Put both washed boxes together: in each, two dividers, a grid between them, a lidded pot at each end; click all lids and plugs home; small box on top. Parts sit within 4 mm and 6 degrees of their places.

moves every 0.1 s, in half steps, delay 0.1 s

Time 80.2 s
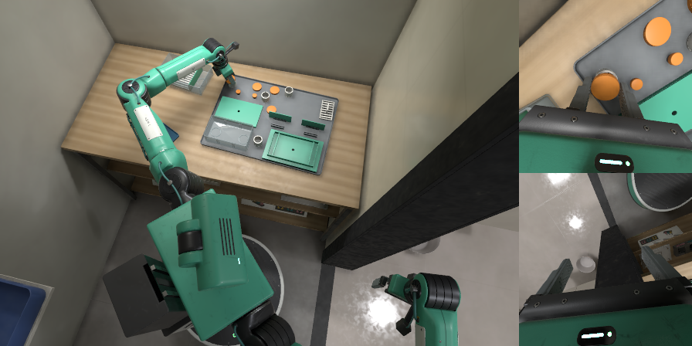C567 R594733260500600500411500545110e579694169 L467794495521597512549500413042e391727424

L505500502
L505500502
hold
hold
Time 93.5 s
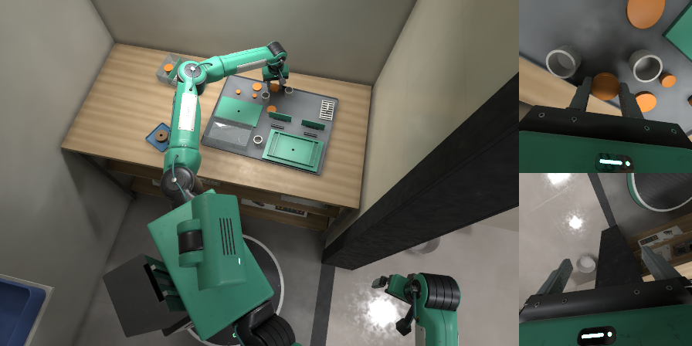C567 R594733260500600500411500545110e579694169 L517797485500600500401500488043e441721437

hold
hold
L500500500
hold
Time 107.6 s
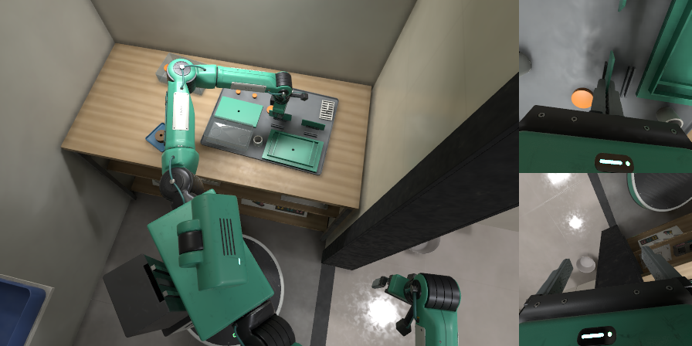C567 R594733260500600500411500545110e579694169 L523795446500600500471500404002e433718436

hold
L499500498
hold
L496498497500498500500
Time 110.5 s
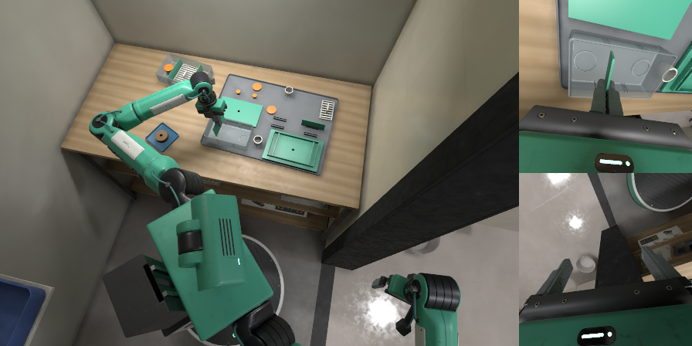C567 R594733260500600500411500545110e579694169 L458783428518597482595478476002e365742400

L500510500
L501510502502500499500
L501510502504500498500
L498510501506500499500
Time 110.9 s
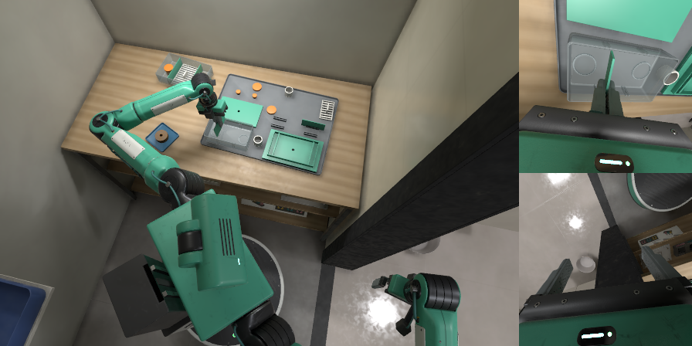C567 R594733260500600500411500545110e579694169 L459785428518597483595478476002e365742400

L496510497508500498500
L498512496507500496500
L498512496505500497500
L499510498
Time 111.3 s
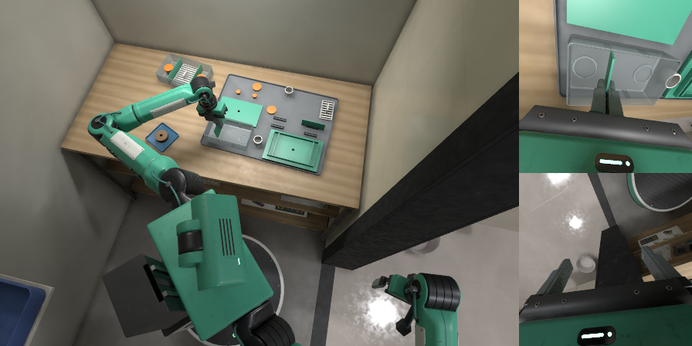C567 R594733260500600500411500545110e579694169 L458787428519597487594478475002e363743398

L499508498
L497506499500498500500
L496506500500496500500
hold
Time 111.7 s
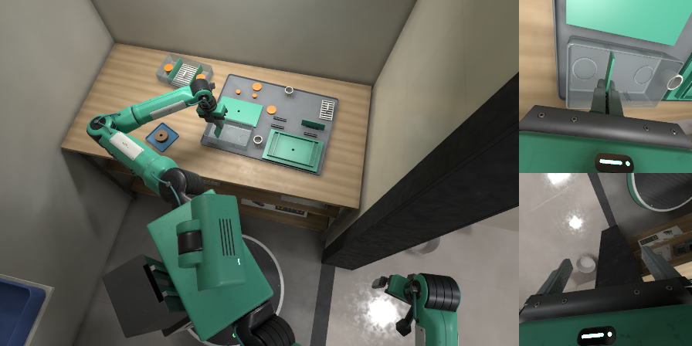C567 R594733260500600500411500545110e579694169 L458788428520597489594478474002e363743397

L494506501
L496504500501498502500
L497504499504498503500
L497504499506500504500
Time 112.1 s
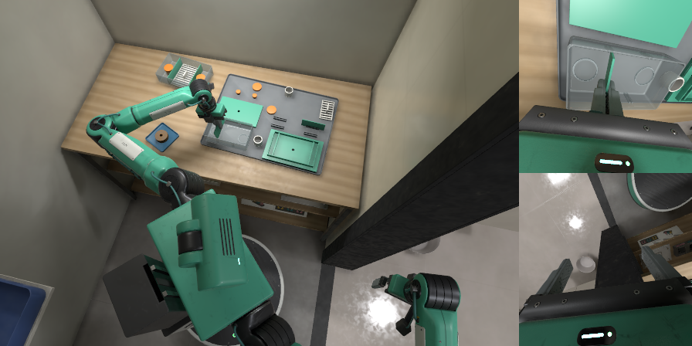C567 R594733260500600500411500545110e579694169 L458789428519598490595479476002e362743397

L496504500504504504500e501504502
L496504500504508504500
L496504500505508506500
L496506500507506510500
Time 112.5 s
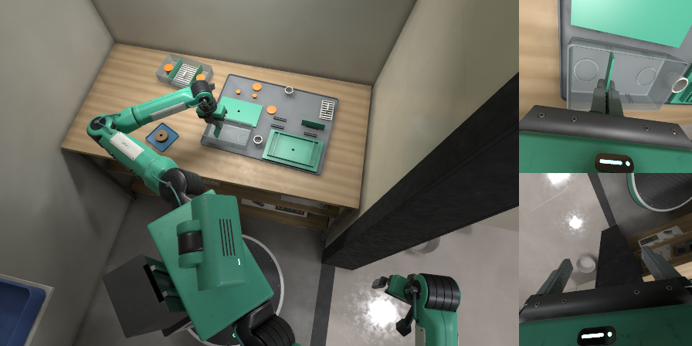C567 R594733260500600500411500545110e579694169 L457789428516598492594482472002e363743398

L499504498506502513500
L501502497505500511500
L502502499503500505500
L500502500501500502500
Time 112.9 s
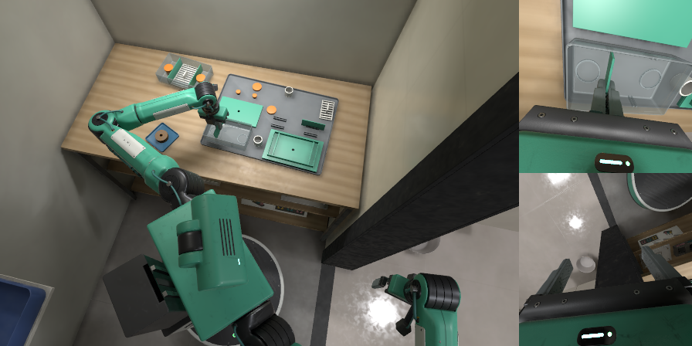C567 R594733260500600500411500545110e579694169 L457790428508600496595491470002e365740401

hold
L499500498
L499504498503500505500
L501510497504498513500
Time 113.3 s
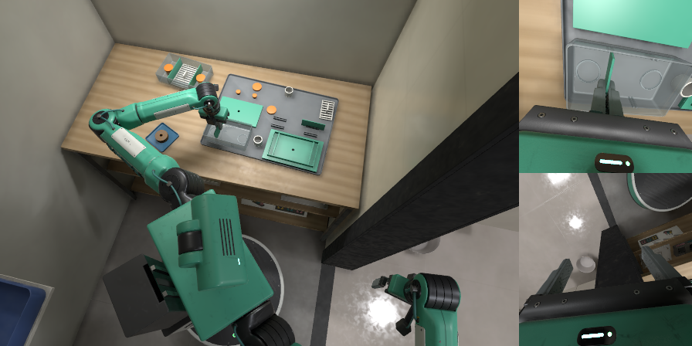C567 R594733260500600500411500545110e579694169 L457790428508600497595492470002e366740401

L503520496505498515500
L501530497
L499530498501500502500
L499524498
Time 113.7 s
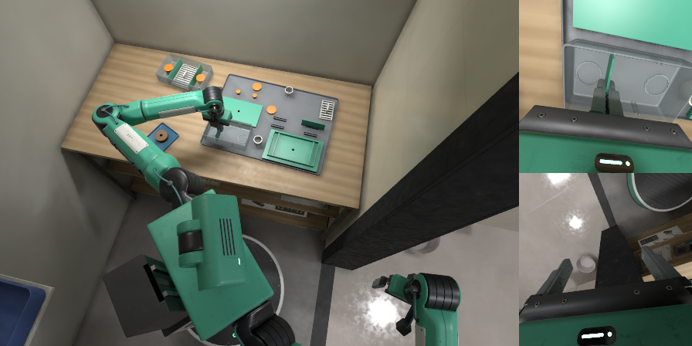C567 R594733260500600500411500545110e579694169 L458795428499600500596500471002e368737405

L499516498
L500508500
L500504500
hold
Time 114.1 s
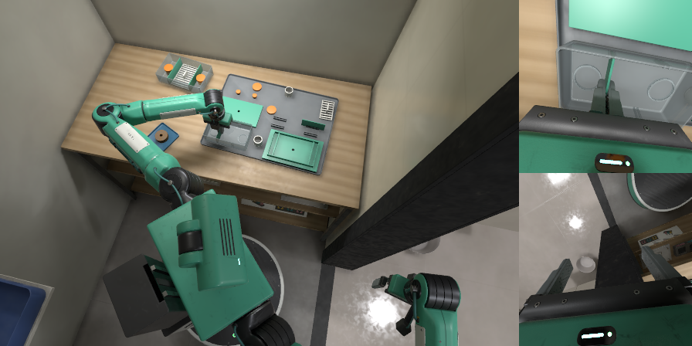C567 R594733260500600500411500545110e579694169 L458798428500600500596500471002e369736405

hold
L497502499500500500511
hold
hold
L499500498
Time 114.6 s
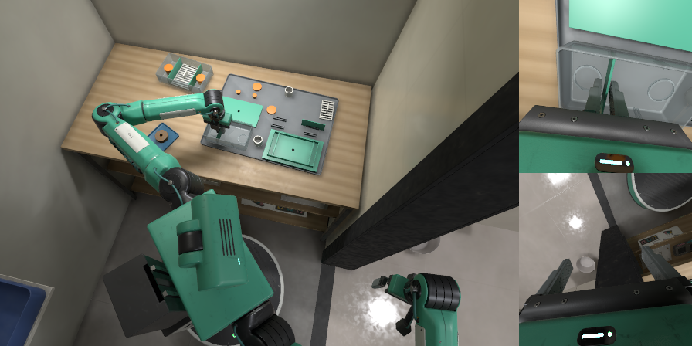C567 R594733260500600500411500545110e579694169 L458798428499600500596500471013e368736405

L499486498e502506499
L499460498e498512496
L513444500500506500500
L541440502500518500500
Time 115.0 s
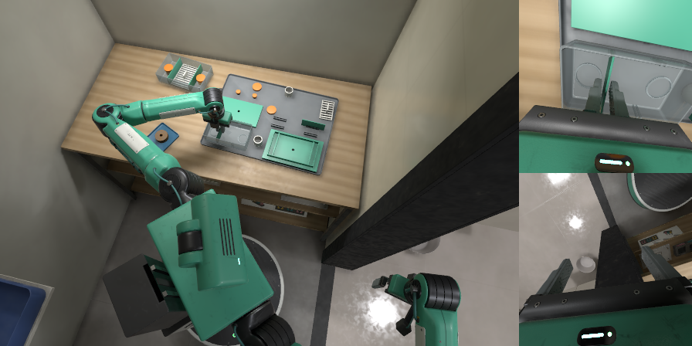C567 R594733260500600500411500545110e579694169 L458792428500600500596500471013e369737406

L570450506500532500507
L590470507500540500500
L599484507500544500500
L601490506500546500500
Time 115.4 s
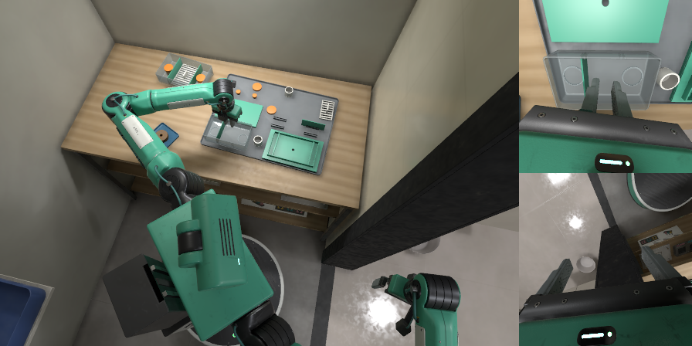C567 R594733260500600500411500545110e579694169 L474783429499600500586500448020e385729420

L601492506500546500500
L600494508500546500500
L600496508501546497500e603462541
L601496506501546497500e599458533
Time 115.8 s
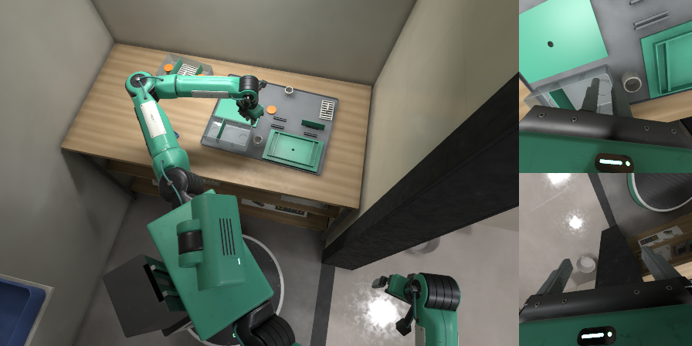C567 R594733260500600500411500545110e579694169 L496782431499600499563500422020e407721431

L601496506501546497500
L602498508502546499500
L602500508502546499500
L602500508499546498500
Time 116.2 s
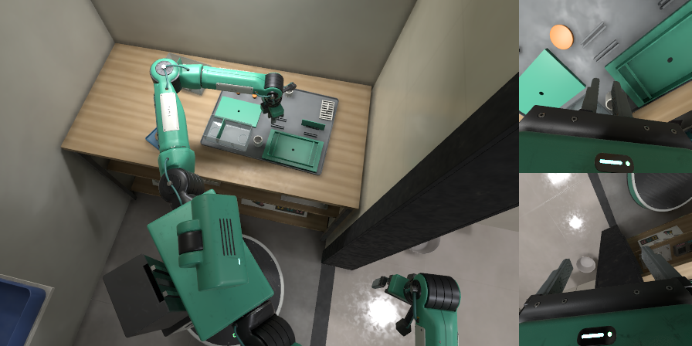C567 R594733260500600500411500545110e579694169 L519781432499600500532500405020e430714436

L600502508499546498500
L599504507502546499500
L597506508502544499500e599492493
L597510508501544497500e599496489
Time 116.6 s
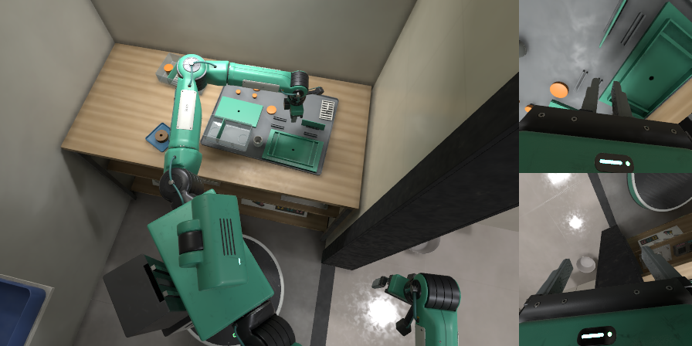C567 R594733260500600500411500545110e579694169 L538782434499600500502500400020e447713436

L584512507501538497500
L563516505502530499500
L538516504502518499500
L514508502
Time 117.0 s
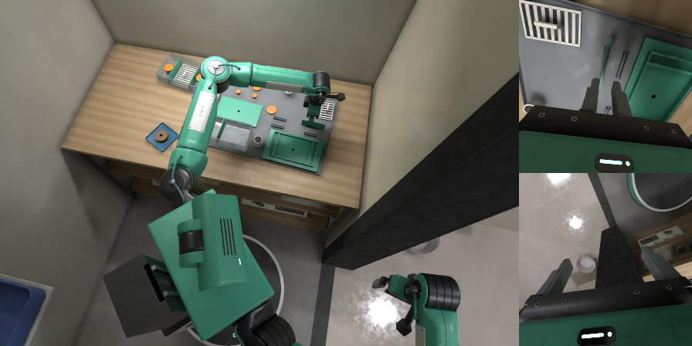C567 R594733260500600500411500545110e579694169 L557785435499600500472500404020e467714433

L501502502499502498500
hold
hold
L497500499
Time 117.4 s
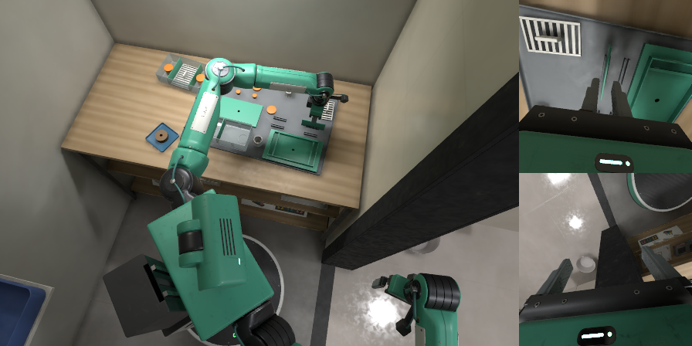C567 R594733260500600500411500545110e579694169 L559785435500600500470500404020e467714433

hold
hold
L496500502
hold
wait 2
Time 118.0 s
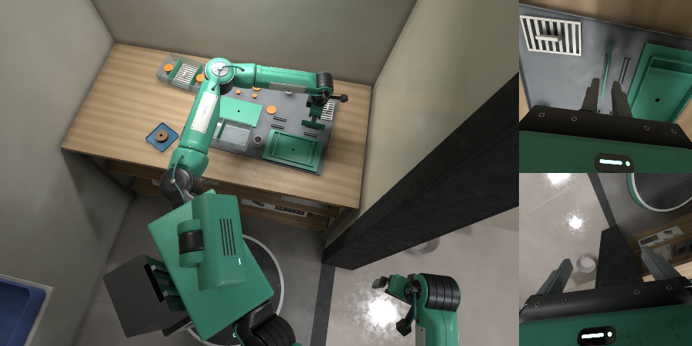C567 R594733260500600500411500545110e579694169 L558785435500600500471500404020e467714433

L499516498
L501536497
L501552497
L500554500
